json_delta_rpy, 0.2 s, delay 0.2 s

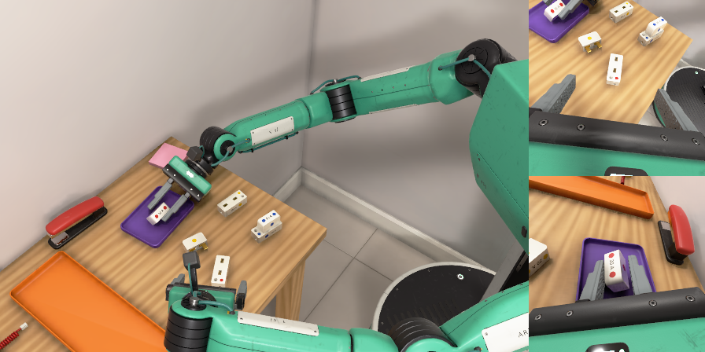R 810 -289 33, 80 47 -37, 60 -69 42, 32. L 744 -22 110, -30 -71 -64, -92 39 0, 110. Camera 819 553 1068, -20 -64 -75, -96 28 1

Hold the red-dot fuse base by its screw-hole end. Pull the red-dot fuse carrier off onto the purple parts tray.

{"right": {"position": {"x": -0.6, "y": 0.5, "z": 1.7}, "grip": 0.34}}
